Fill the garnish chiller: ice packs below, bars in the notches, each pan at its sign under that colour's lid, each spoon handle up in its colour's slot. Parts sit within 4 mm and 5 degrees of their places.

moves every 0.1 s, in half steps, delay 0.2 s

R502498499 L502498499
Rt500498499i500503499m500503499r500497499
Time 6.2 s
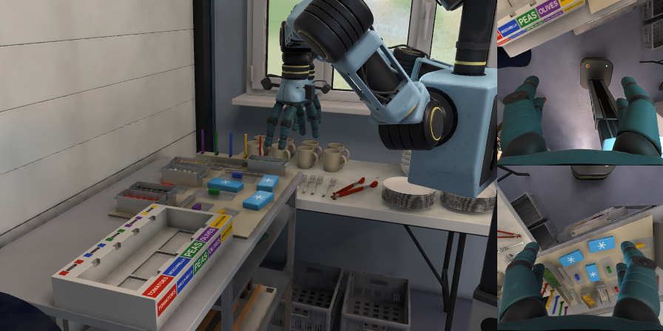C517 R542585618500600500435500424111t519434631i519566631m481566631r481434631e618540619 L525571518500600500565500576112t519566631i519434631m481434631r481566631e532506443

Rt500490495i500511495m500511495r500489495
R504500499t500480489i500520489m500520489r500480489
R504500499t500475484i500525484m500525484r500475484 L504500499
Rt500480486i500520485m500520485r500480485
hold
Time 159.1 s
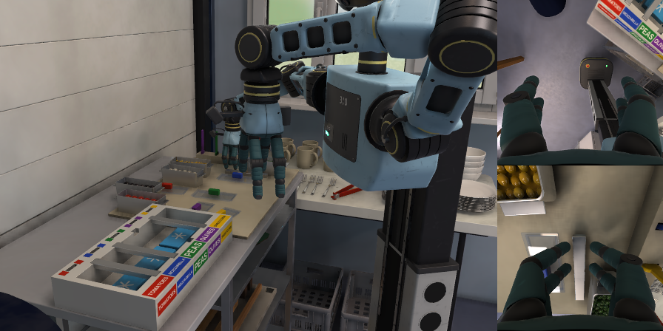C517 R485643687500600500528500596026t518479631i519522631m481521631r481478631e539555643 L505570450500600500480500598112t519566631i519434631m481434631r481566631e569506408

hold
R503498498
R505500497
R505502497
R505504497
R503512498
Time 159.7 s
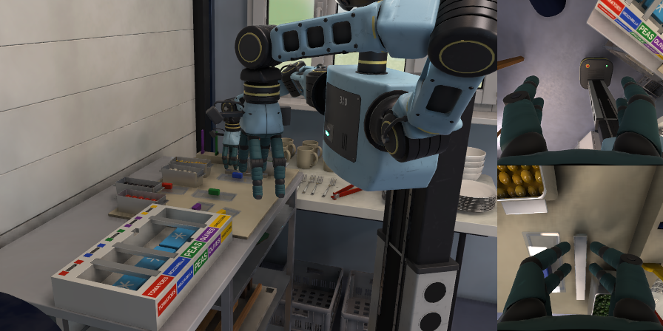C517 R486643687500600500528500596026t518479631i519522631m481521631r481478631e540555643 L505570450500600500480500598112t519566631i519434631m481434631r481566631e569506408

R503520498
R502526499
R502528499
R502522499
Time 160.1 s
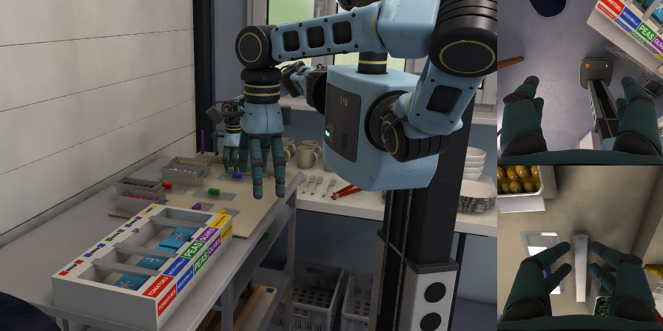C517 R486645686500600500528500596026t518479631i519522631m481521631r481478631e539556643 L506570450500600500480500598112t519566631i519434631m481434631r481566631e569506408

hold
hold
hold
Rt500499500
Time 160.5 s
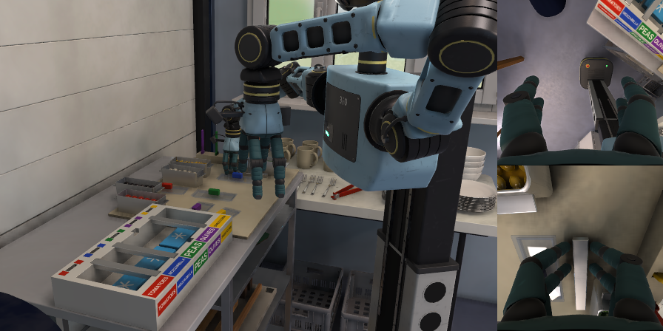C517 R486649686500600500528500596026t518479631i519521631m481521631r481478631e536556642 L505570450500600500480500598112t519566631i519434631m481434631r481566631e569506408

hold
Rt500506500i500495500m500496501r500504501
hold
Ri500495500
Rt500502499i500498499m500498499r500502499
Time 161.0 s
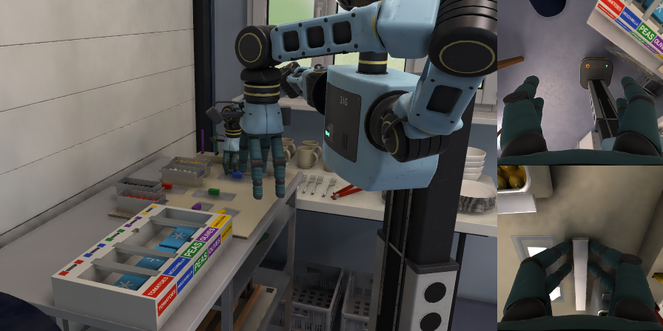C517 R486649686500600500528500596023t518481631i519520631m481520631r481480631e536556642 L505570450500600500480500598112t519566631i519434631m481434631r481566631e569506408

R503502498t500507497i500489496m500489496r500510496
Rt500513495i500481492m500481492r500518492
R502500499t500515494i500477490m500478491r500521491
Rt500516493i500474488m500476489r500523489
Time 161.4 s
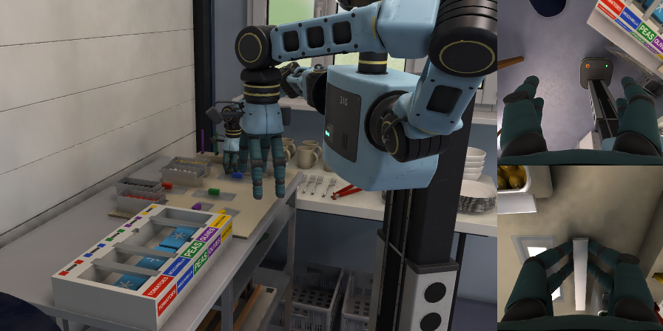C517 R486649686500600500528500596017t518484631i519518631m481517631r481483630e536556642 L505570450500600500480500598112t519566631i519434631m481434631r481566631e569506408

R492498503
R479496504i500475488m500477489
R468496509i500476489
R462496511
R465496509
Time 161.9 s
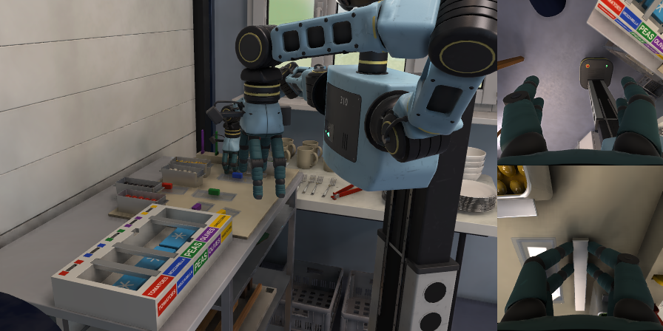C517 R485649687500600500528500596015t518485630i519517630m481516630r481484630e534557642 L506570450500600500480500598112t519566631i519434631m481434631r481566631e569506408

R477498505
Rt500508497i500487495m500488496r500511496
Rt500499500i500499500m500501500r500501500
Rt500498500i500502500m500502500r500498500
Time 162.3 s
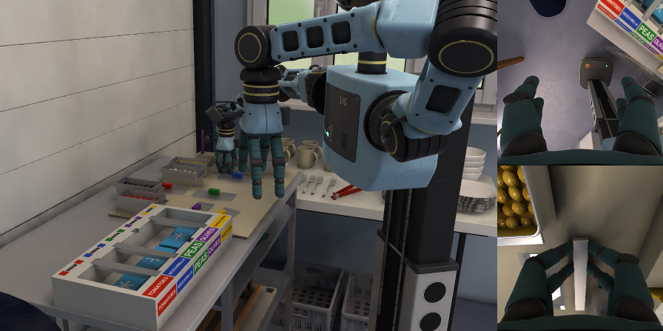C517 R479649689500600499528501596015t518485630i519517630m481516630r481484630e526559639 L505570450500600500480500598112t519566631i519434631m481434631r481566631e569506408

Rt500497500i500503500m500503500r500497500
R501498497
Ri500502500
hold
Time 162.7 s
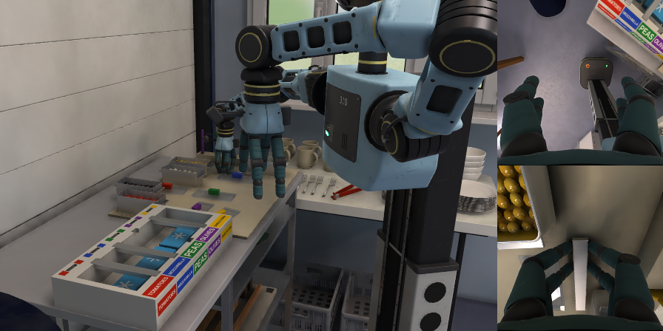C517 R478649689500600500528500596021t518482631i519519631m481519631r481481630e525559639 L506570450500600500480500598112t519566631i519434631m481434631r481566631e569506408

hold
R503498498
R505498497
R514498496
R526498492
R538498489
R543500486
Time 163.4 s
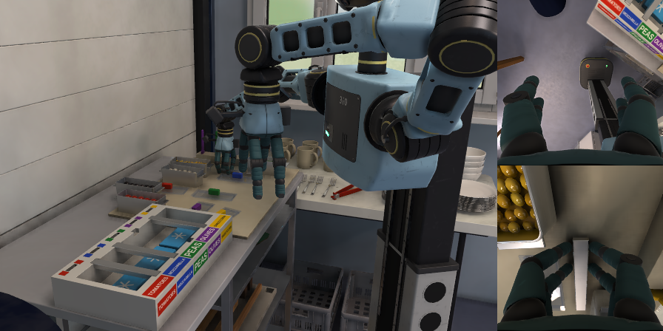C517 R479649689500600500528500596023t518481631i519520631m481520631r481481630e526559639 L505570450500600500480500598112t519566631i519434631m481434631r481566631e569506408

R537500488
R527500490
hold
hold
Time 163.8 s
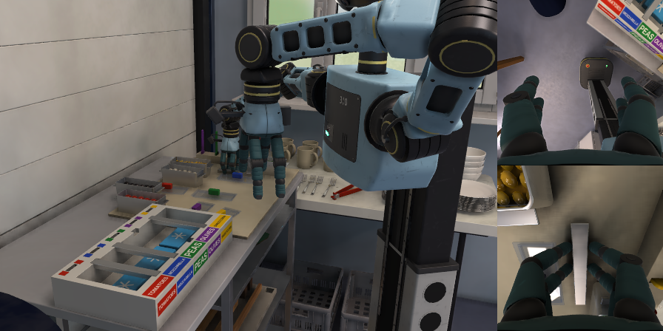C517 R484649687500600500528500596023t518481631i519520631m481520631r481481630e534557642 L506570450500600500480500598112t519566631i519434631m481434631r481566631e569506408

hold
hold
Rt500503501i500496501m500496501r500503501
hold
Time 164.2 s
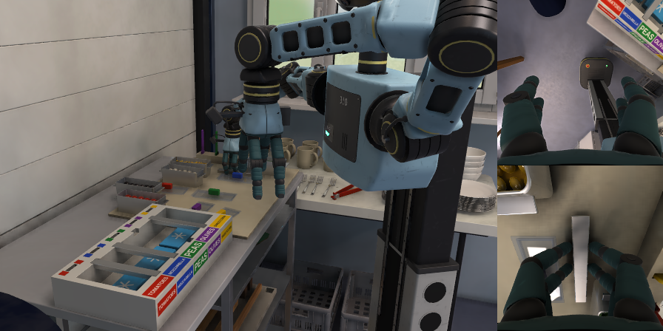C517 R486649686500600500528500596023t518481630i519520631m481520630r481481630e536556642 L505571450500600500480500598112t519566631i519434631m481434631r481566631e569506408

R503500498r500504500
Rt500505498i500492497m500492497r500508497
Rt500516493i500476489m500476489r500523489
R502494499t500520490i500469483m500469483r500530484
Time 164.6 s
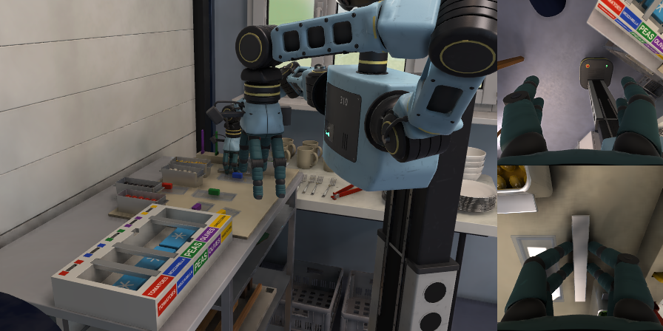C517 R486649686500600500528500596019t518483632i519518632m481518632r481482631e536556642 L506570450500600500480500598112t519566631i519434631m481434631r481566631e569506408

R502486499t500516492i500475487m500475487r500525487
R502478499t500514493i500476488m500477488r500523489
R503474498t500514494i500477489m500477489r500522489
R503480498500502500500t500516493i500475487m500475487r500524487
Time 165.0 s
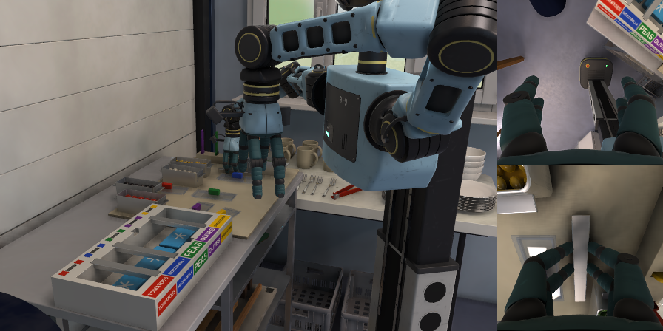C517 R486648687500600500528500596015t518485630i519517631m481516631r481484630e537556643 L505570450500600500480500598112t519566631i519434631m481434631r481566631e569506408

Rt500517492i500473486m500472485r500527486
Rt500518492i500472485r500528485
R502496499
Rm500471484
